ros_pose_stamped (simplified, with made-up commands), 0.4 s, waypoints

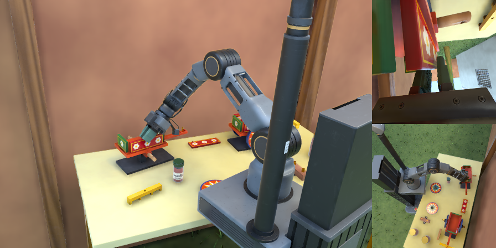R 583 135 900, 3 71 -70, -100 5 1, 14. Base. Camera -498 811 1585, 70 -57 -44, -62 -79 4
pose: {position: {x: 0.5826, y: 0.1347, z: 0.9001}, orientation: {x: -0.634, y: 0.669, z: 0.268, w: 0.279}}
gripper: {position: 0.0138}
base: {forward: 0.0000, left: 0.0000, turn_left: 0.000}

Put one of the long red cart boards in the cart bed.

pose: {position: {x: 0.5826, y: 0.1348, z: 0.9030}, orientation: {x: -0.637, y: 0.670, z: 0.261, w: 0.278}}
gripper: {position: 0.0186}
base: {forward: 0.0010, left: 0.0000, turn_left: 0.000}
